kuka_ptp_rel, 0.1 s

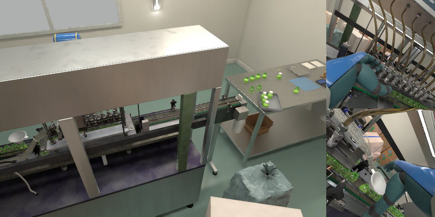R joints 79 98 -76 116 60 -59 52, 582 -403 1130, 14 -23 -96, 98 -9 17, 96, tips 15 -29 113, 21 122 114, 4 123 115. L joints -2 84 -3 139 24 -26 141, 508 194 1162, 42 -87 -27, -90 -43 0, 60, tips 15 -9 124, 24 -84 125, 7 -84 125. Torso joints 653. Base. Camera 2048 179 2236, -73 25 -63, 32 95 0

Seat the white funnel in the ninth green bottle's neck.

R: PTP_REL {A1 -0.68, A2 2.85, A3 0.56, A4 4.17, A5 -1.98, A6 2.13, A7 2.32}
L: GRIP(59.9)
